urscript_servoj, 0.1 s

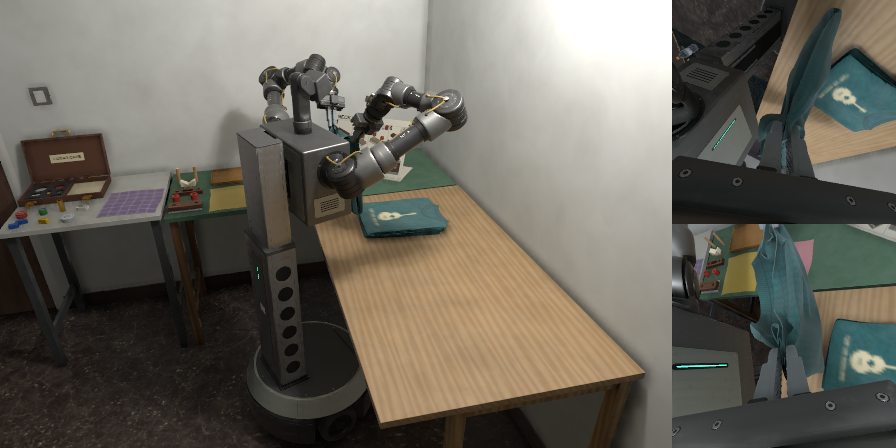R joints 119 19 -76 127 -48 25 -41, 294 56 394, -20 59 -78, 97 0 -25, 8. L joints 136 65 -98 128 -67 64 84, 310 265 393, -29 -54 -79, 96 -16 -24, 7. Torso joints 694. Base. Camera -673 -1521 1044, 42 77 -48, 87 -50 -4
servoj([2.0702, 0.3255, -1.3221, 2.2220, -0.8323, 0.4426, -0.7110]) # right
rq_move(237) # right
servoj([2.3682, 1.1429, -1.7018, 2.2372, -1.1684, 1.1206, 1.4620]) # left
rq_move(239) # left
set_torso([0.694])
set_base([0.000, 0.000, 0.0000])

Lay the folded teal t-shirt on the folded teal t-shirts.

servoj([2.0722, 0.3245, -1.3204, 2.2244, -0.8320, 0.4414, -0.7063]) # right
rq_move(236) # right
servoj([2.3704, 1.1457, -1.6998, 2.2407, -1.1676, 1.1219, 1.4647]) # left
rq_move(237) # left
set_base([0.010, 0.000, -0.0991])
